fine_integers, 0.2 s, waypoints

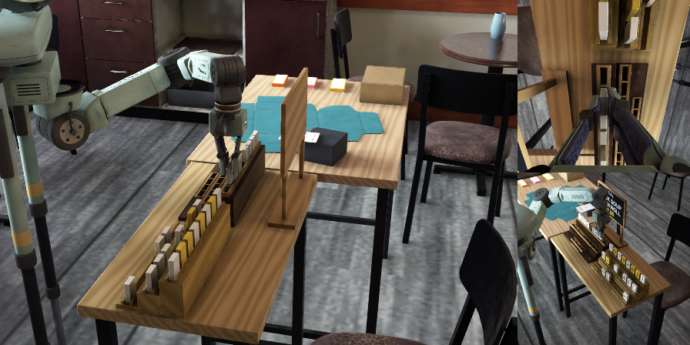R 639 -202 142, 0 -1 -100, -91 41 0, 11. Base. Camera 438 -1716 852, 16 89 -43, 98 -18 0
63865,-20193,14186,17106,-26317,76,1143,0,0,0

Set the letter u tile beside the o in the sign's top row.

63865,-20194,13386,17099,-26313,83,873,4,3,2
